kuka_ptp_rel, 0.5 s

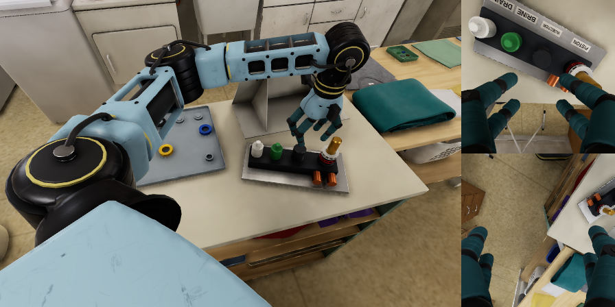R joints 138 7 -138 36 -33 110 108, 541 -179 488, 0 0 -100, 0 100 0, 112, tips 19 -66 131, 19 66 131, -19 66 131, -19 -66 131. L joints 78 42 -72 92 -99 99 21, 517 194 182, 1 0 -100, 89 -46 1, 46, tips 18 31 131, 19 -31 131, -19 -31 131, -19 31 131. Torso joints 785. Base. Head 46 52. Camera 107 55 598, 42 44 -79, 72 -69 0

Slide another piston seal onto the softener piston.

R: PTP_REL {A1 -0.16, A2 -0.10, A3 -0.01, A4 -0.23, A5 -0.01, A6 0.05, A7 -0.07}
L: PTP_REL {A1 -9.07, A2 29.57, A3 1.57, A4 21.50, A5 2.22, A6 -9.16, A7 -7.82}
L: GRIP(46.6)
